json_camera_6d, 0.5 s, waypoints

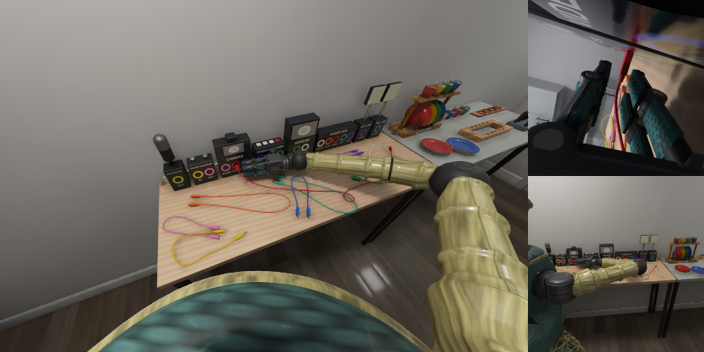R -72 -31 740, -98 16 -12, 2 69 72, 23. Base. Head 5 46. Camera 1415, 0 -70 -72
{"arm": {"position": [-0.072, -0.031, 0.740], "rotation": [-0.198, -0.705, 0.681, 0.018, 0.692, 0.722], "gripper": 0.023}, "base": [0.000, 0.000, 0.000], "head": [0.079, 0.798]}

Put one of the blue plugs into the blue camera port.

{"arm": {"position": [-0.045, -0.074, 0.683], "rotation": [-0.250, -0.714, 0.654, 0.225, 0.614, 0.756], "gripper": 0.056}, "base": [0.000, 0.000, 0.000], "head": [0.079, 0.798]}
